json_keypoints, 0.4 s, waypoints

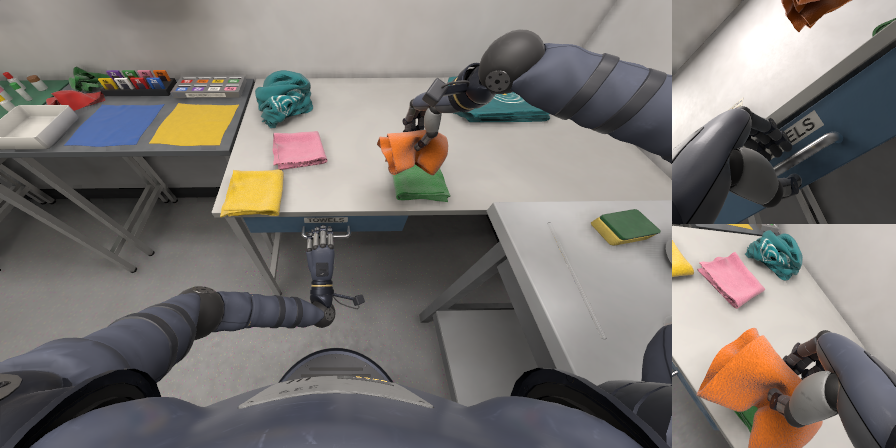R 578 -180 1022, 0 0 -100, 91 42 0, 18, tips 19 35 123, 20 68 125, 4 68 124, -12 65 122, -28 66 109. L 510 25 735, 96 1 -27, -27 -1 -96, 29, tips 15 -26 124, 21 -69 125, 4 -70 125, -13 -71 121, -28 -73 109. Base. Head 0 56. Camera 122 0 1373, 56 0 -83, 0 -100 0
{"right": {"points": [578.3, -179.5, 1142.3, 561.1, -187.6, 1022.3, 595.2, -171.6, 1022.3], "thumb": [19.2, 35.3, 122.5], "index": [19.9, 68.1, 125.0], "middle": [3.8, 67.8, 124.4], "ring": [-12.2, 64.7, 121.8], "little": [-27.7, 66.3, 109.3]}, "left": {"points": [394.6, 23.7, 767.2, 503.5, 24.6, 711.0, 516.7, 24.9, 758.1], "thumb": [15.2, -25.9, 124.3], "index": [21.0, -69.4, 125.4], "middle": [4.2, -70.4, 125.3], "ring": [-12.5, -70.7, 121.5], "little": [-27.7, -72.8, 108.7]}, "base": [0.0, 0.0, 0.000], "head": [-0.001, 0.976]}

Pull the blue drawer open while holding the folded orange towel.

{"right": {"points": [578.1, -179.3, 1142.6, 567.7, -184.3, 1022.6, 588.2, -174.6, 1022.5], "thumb": [17.0, 48.4, 117.7], "index": [20.5, 58.2, 122.6], "middle": [4.2, 65.5, 123.5], "ring": [-12.1, 64.1, 121.7], "little": [-27.6, 66.9, 109.2]}, "left": {"points": [397.7, 24.5, 765.3, 506.8, 25.4, 710.2, 519.5, 25.7, 754.6], "thumb": [15.6, -31.2, 122.8], "index": [21.0, -66.5, 124.8], "middle": [4.2, -68.6, 124.6], "ring": [-12.5, -67.4, 121.5], "little": [-27.7, -69.7, 108.7]}}
